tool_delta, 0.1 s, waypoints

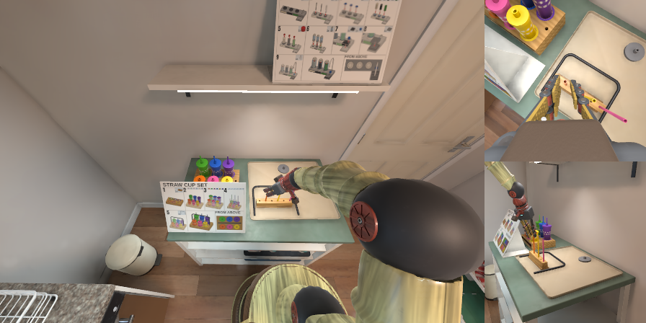R 147 744 459, -26 90 36, 81 0 59, 22. Base. Camera 916, 0 74 67, 100 0 0

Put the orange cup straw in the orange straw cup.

R501500521499501500500 B500500500
